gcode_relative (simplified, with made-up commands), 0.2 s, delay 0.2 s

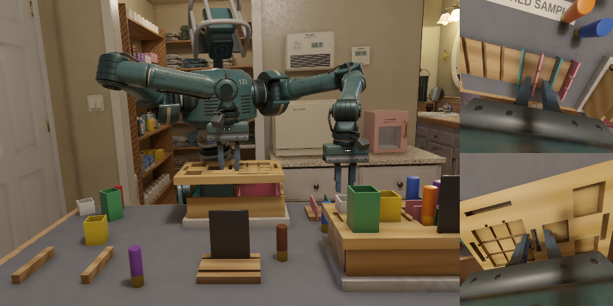R 417 -106 156, -1 0 -100, -40 -92 0, 30. L 544 179 88, -1 0 -100, -41 -91 0, 22. Base. Camera 1280 -406 365, -93 32 -18, 34 94 -4

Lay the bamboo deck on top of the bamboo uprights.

T1 G91 G1 X-0.1 Y1.0 Z-2.8 A0.0 B0.0 C0.0 S0.4
